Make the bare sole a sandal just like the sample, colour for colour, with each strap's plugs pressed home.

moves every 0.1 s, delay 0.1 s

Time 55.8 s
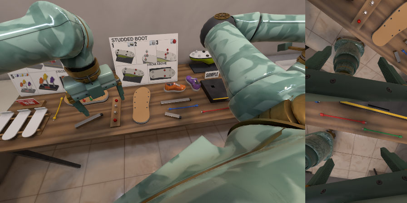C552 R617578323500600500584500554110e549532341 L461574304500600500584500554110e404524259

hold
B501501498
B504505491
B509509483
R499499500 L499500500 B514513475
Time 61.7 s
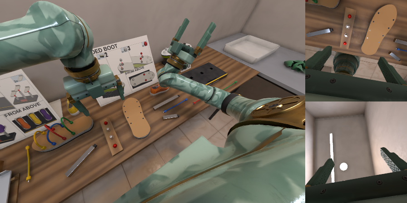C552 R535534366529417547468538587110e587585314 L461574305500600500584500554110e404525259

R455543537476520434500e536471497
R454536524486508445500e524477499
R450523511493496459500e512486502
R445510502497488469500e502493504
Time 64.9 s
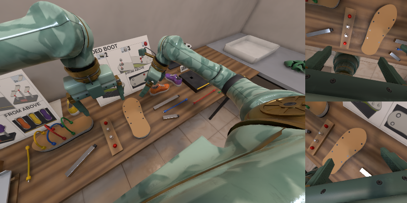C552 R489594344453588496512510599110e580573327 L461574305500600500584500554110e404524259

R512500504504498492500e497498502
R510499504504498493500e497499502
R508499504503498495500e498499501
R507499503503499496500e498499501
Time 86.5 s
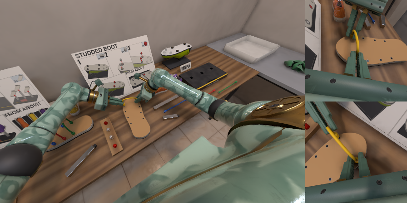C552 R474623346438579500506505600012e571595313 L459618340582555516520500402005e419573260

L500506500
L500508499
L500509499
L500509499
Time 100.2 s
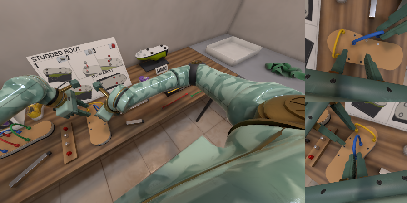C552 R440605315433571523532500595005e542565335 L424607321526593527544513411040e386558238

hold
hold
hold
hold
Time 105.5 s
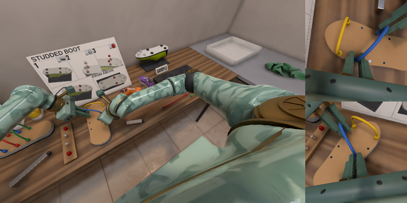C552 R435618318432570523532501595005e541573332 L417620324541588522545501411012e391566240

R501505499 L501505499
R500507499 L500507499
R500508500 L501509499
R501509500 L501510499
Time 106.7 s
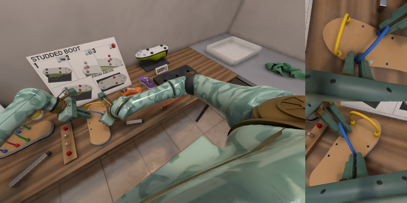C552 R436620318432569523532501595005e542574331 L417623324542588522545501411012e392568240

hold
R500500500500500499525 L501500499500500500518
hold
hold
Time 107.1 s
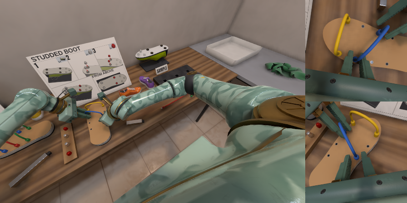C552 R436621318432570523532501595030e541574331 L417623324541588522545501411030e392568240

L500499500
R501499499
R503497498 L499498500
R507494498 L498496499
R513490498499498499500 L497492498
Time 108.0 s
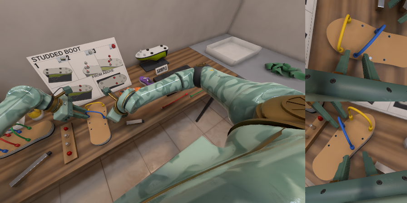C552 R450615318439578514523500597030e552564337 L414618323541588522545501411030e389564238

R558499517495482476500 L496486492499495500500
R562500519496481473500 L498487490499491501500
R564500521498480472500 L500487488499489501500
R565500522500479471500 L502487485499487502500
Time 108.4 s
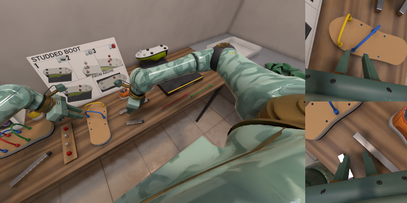C552 R476616327471596499495500600030e563548340 L413612319537589526555501417030e384561232

R565500523503479471500 L503488484499485502500
R565499525506480471500 L503488484498484501500
R565498526507480472500 L502488484498484501500
R565497527509479472500 L503488484498485501500
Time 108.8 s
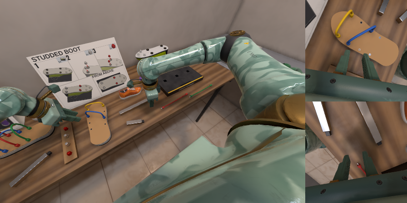C552 R504615338511599504465500594030e569541339 L414607312528591532573501432030e379558224

R565497529512479473500 L503488484498485501500
R564496530515480474500 L503488483498485501500
R562496529516480475500 L502487483498484501500
R556497528516481478500 L502488483497484501500
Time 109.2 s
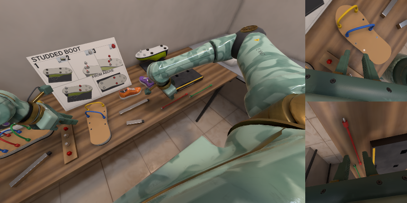C552 R531614351540586532438500579030e576539337 L415602305519592535587501451030e376553219

R549501525515484482500 L503488484497485500500
R537507518512488487500e516508493 L503488484497485500500
R525513512509491491500e508508496 L502488483497484501500
R513517507506495495500e500511499 L502490485498486500500
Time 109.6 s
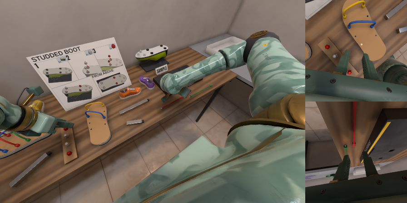C552 R546617360547570554425500566030e584542334 L416597298509593535596500473030e375548216

R505517503e498513500 L502491488498489500500
R501514500e498511500 L501494491498492500500
R501509500500500499500e500509499 L501496494499494500500
L501497496
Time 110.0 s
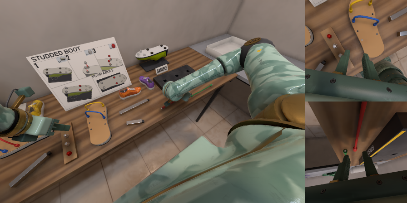C552 R548623360548568556424500565030e583546334 L417594294505594534599500486030e374545214

R500501499
hold
R500500500 L500500500
R501500500500499500495
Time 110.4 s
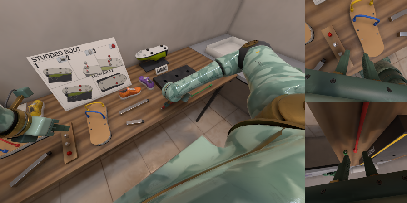C552 R547624360548568556424501565030e583547334 L417594293505594534599500487030e374545214

R502502502
R504505505500499501500
R507508508500499501500
R508511509500499501500
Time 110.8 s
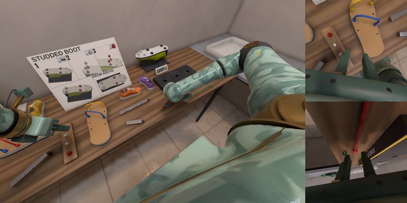C552 R549626363547568557423500564025e585548333 L417594293505594534599500487030e374545214

R506511508
R504508505500499500500
R502506501
R501504500
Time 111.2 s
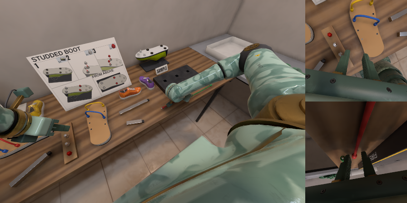C552 R551630365546568557422500563025e585549333 L417594293505594534599500487030e374545214

R500502500
hold
hold
R500499499500500501475 L500500500500500500510
hold
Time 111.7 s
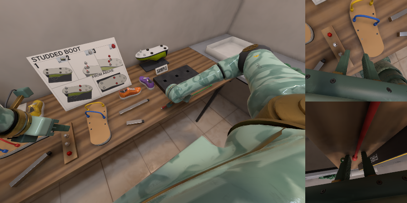C552 R551631365546568557422500563021e585549333 L417594293505594534599500487030e374545214

R500500500500500500500
hold
R500499500
R500497500 L501500500
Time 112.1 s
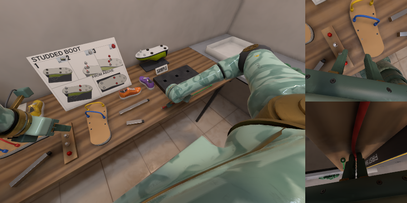C552 R551631365546568557422500563005e585549333 L417594293505594534599500487040e374545214

R500493499499500501500 L502500500
R500488499 L502501501
R500483499498500502500 L503502501
R498477498496500503500 L504503502
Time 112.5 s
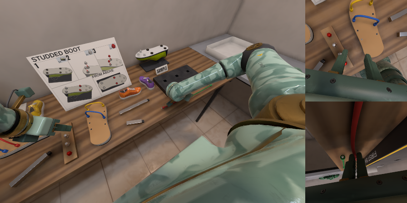C552 R551627365545570556422500563005e588547332 L417594294505594534599500487040e374545215

R497470497494500505500 L505503503501500501500
R495463497493500506500 L505504503
R493458496491500507500 L505504502
R489457494489500509500 L504504502
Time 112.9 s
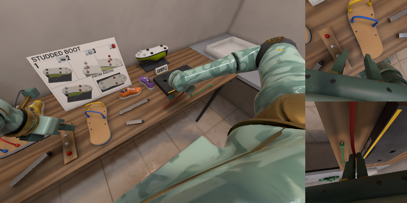C552 R549613364539578549422499562005e596540328 L419596295504594535599501487040e375547217

R485458493487500511500 L505503503500500501500
R478462490486500511500 L505503503
R472468487486500511500 L505504503
R465476485486500511500e488485508 L504504502501500500500
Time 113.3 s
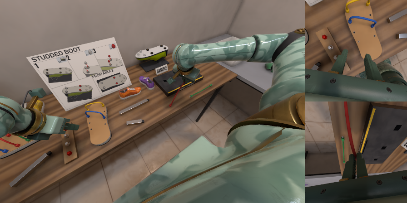C552 R541596360526591533422499562005e598535326 L421598296503594535599502487040e376547220

R458483483485500512500 L505503502
R452490480485500512500 L505503503
R448496478486500512500 L504504503500500501500
R446499477486500512500 L504504503
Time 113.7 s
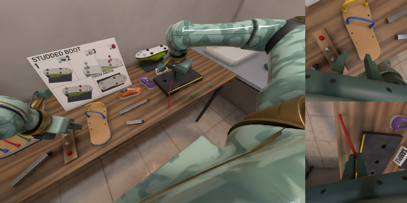C552 R523590352510599513422500562005e588530332 L423600298503593535599502487040e376549222

R445499477486500512500 L505504502501500501500
R445499477486500513500 L506504502
R445500477486500513500 L505503503
R445500477486499512500e468505510 L505503503
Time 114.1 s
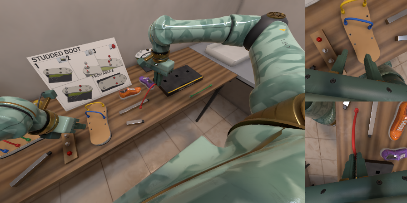C552 R500590342494599492422500562005e575532338 L425602299502593536599503487040e378550224

R445499477485499512500 L505504503
R445499477486500512500 L505504502501500501500
R445499478486501513500 L505503502
R445499477486501513500 L505503502
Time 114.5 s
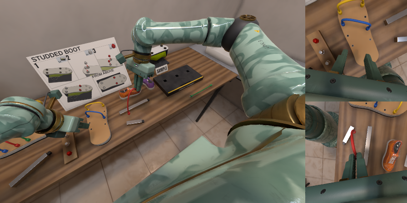C552 R476589332478593471421501561005e560535341 L427603300501593537599504487040e379551226

R446499478486500512500 L505503503
R450501480487500511500 L505504503
R456503482488500510500e471518498 L504504503501500501500
R464507485491501508500 L505503503
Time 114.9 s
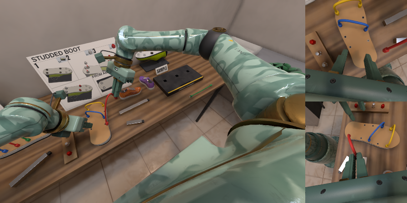C552 R454589322464580452421501561005e546543341 L430605302501593537599504487040e380552229

R472510488493501507500 L505503502
R480512491495500505500 L505504503
R487514494496500503500 L505504503
R493513497 L505503502
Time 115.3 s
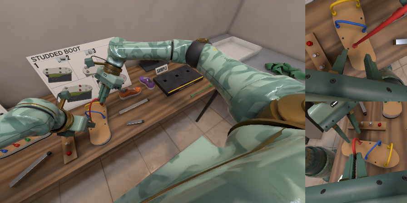C552 R443592317458571444420500561005e539550339 L431607303500593537599505487040e381554231

R498512499 L504502501501500501500
R501509500 L503501501
R501506499
L501500500
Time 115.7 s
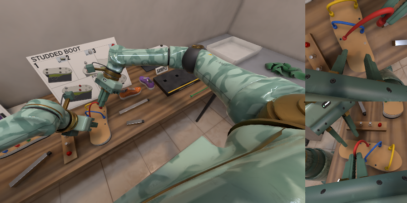C552 R442597317457570444421500561005e538553338 L433608304499592538599506487040e382554232

hold
hold
hold
hold
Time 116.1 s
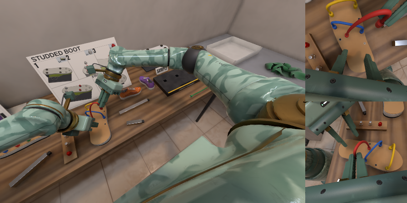C552 R442597317457570444421500561005e538553338 L433608304499592538599506487040e382554232

L497503503502501501493
L494507507504502502500
L490512512506502503500
L487517517508502504500
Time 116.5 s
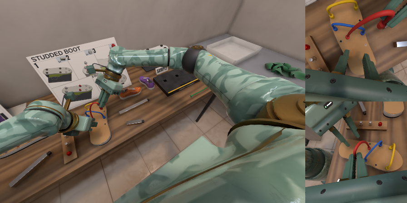C552 R442597317457570444421500561005e538553338 L431610306498591542599508486033e382557231

L487518520509502504500
L488517520509502503500
L492514518507502502500
L496511515504501501500
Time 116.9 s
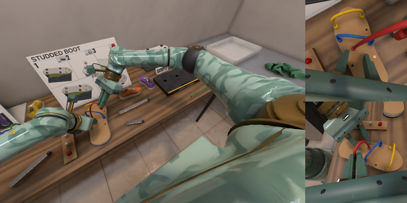C552 R442597317457570444421500561005e538553338 L426618315495585552598515484033e384564230

L499507511
L501504507
L501502504
hold
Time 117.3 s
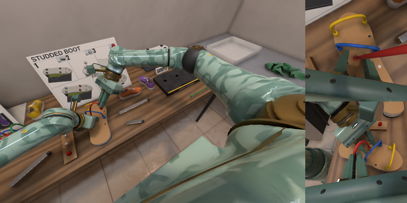C552 R442597317457570444421500561005e538553338 L425621319495584554597516484033e385565231

hold
L500499499
L500499499501500500467
hold
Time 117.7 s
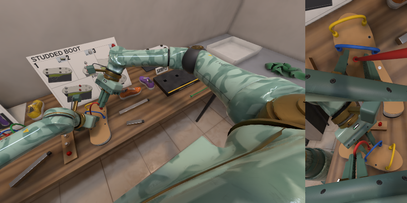C552 R442597317457570444421500561005e538553338 L425621319495584554597516484016e385566231

hold
hold
R500500500
R498500503500502500500 L501498500
R496499506500504500500 L501496500500500499500
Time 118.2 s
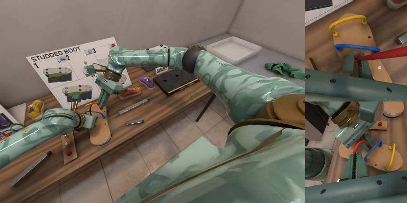C552 R441597317457570444421500561005e538553338 L425621319495584555597516484012e385566231

R492500511501508500500 L500494499500500497500
R488501515501511500500 L498493498500499496500
R488505516500513500500 L496494497500499496500
R489510515500515500500 L494494496500499495500
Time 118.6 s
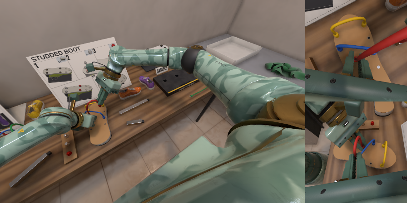C552 R437598322450571450429500571005e537553338 L425619319498584555598512485012e384564229

R492518512501516500500e504502500 L493495495500499494500
R495523508501516500500 L492497495500499494500
R498526505501515499500 L492499495500500495500
R499527503501514499500 L493501496500500497500
